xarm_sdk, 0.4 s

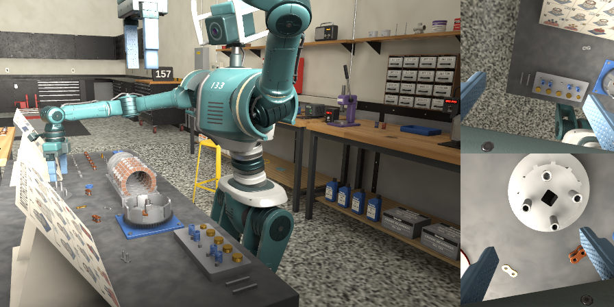R 552 -333 976, -1 2 -100, -39 -92 -2, 92. L 435 408 1361, 0 0 -100, 0 -100 0, 110. Base. Camera 597 1036 1355, -46 -86 -23, -88 47 1
right.set_servo_cartesian([552.5, -333.4, 976.4, -178.9, 0.9, -22.8])
right.set_gripper_position(713)
left.set_servo_cartesian([434.7, 407.9, 1360.6, -180.0, 0.0, 0.0])
left.set_gripper_position(850)
base.move(0.0, 0.0, 0.0)

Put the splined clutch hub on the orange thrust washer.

right.set_servo_cartesian([576.7, -366.9, 963.8, -179.2, -0.1, -24.7])
base.move(-0.1, 0.0, 0.0)
